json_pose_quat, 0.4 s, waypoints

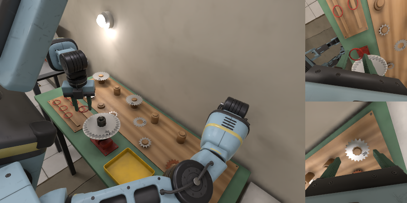R 661 -376 92, -1 1 -100, -34 -94 -1, 99. L 373 101 153, 0 -1 -100, 82 -57 1, 41. Base. Camera 139 -455 652, 61 49 -62, 69 -72 10
{"right": {"position": [0.661, -0.376, 0.092], "rotation": [0.005, -0.985, 0.171, 0.004], "gripper": 0.099}, "left": {"position": [0.373, 0.101, 0.153], "rotation": [0.005, 0.887, 0.461, 0.000], "gripper": 0.041}, "base": [0.000, 0.000, 0.000]}

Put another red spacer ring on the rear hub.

{"right": {"position": [0.661, -0.377, 0.092], "rotation": [0.010, -0.986, 0.168, 0.001]}, "left": {"position": [0.387, 0.025, 0.189], "rotation": [0.004, 0.916, 0.402, 0.001], "gripper": 0.028}}
